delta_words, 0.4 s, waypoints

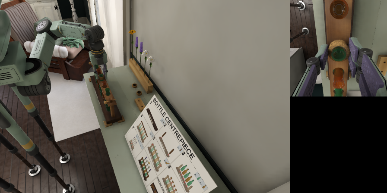R -220 596 768, 0 100 0, 91 0 42, 35. Base. Camera 781, 4 70 71, 100 -6 0

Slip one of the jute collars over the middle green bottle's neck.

R down 10 close 10 B500500500
